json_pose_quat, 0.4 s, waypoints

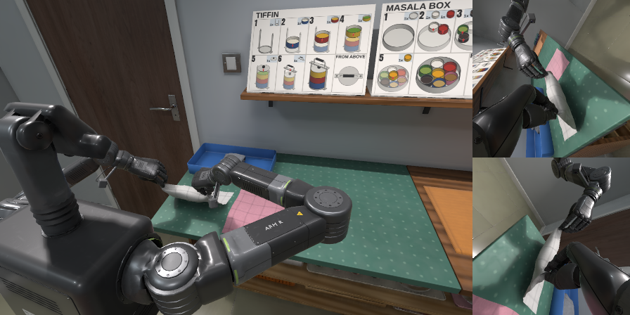R 454 -56 905, 43 11 -90, -5 99 10, 0, tips 14 41 125, 21 53 126, 4 51 126, -13 47 122, -27 49 110. L 439 135 918, 44 -6 -90, -6 99 -10, 0, tips 14 -48 124, 22 -56 127, 4 -53 124, -13 -47 122, -28 -49 109. Base. Camera -145 -432 1509, 77 32 -55, 34 -94 -7
{"right": {"position": [0.454, -0.056, 0.905], "rotation": [0.220, -0.015, 0.974, 0.053], "gripper": 0.000, "thumb": [0.014, 0.041, 0.125], "index": [0.021, 0.053, 0.126], "middle": [0.004, 0.051, 0.126], "ring": [-0.013, 0.047, 0.122], "little": [-0.027, 0.049, 0.110]}, "left": {"position": [0.439, 0.135, 0.918], "rotation": [0.224, -0.039, 0.973, -0.041], "gripper": 0.000, "thumb": [0.014, -0.048, 0.124], "index": [0.022, -0.056, 0.127], "middle": [0.004, -0.053, 0.124], "ring": [-0.013, -0.047, 0.122], "little": [-0.028, -0.049, 0.109]}, "base": [0.000, 0.000, 0.000]}

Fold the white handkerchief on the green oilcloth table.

{"right": {"position": [0.454, -0.056, 0.884], "rotation": [0.171, -0.021, 0.984, 0.054], "thumb": [0.017, 0.066, 0.114], "index": [0.020, 0.037, 0.119], "middle": [0.004, 0.044, 0.122], "ring": [-0.013, 0.048, 0.122]}, "left": {"position": [0.440, 0.136, 0.896], "rotation": [0.174, -0.038, 0.983, -0.045], "gripper": 0.001, "thumb": [0.018, -0.072, 0.114], "index": [0.020, -0.038, 0.120], "middle": [0.004, -0.049, 0.122], "ring": [-0.012, -0.047, 0.122]}}
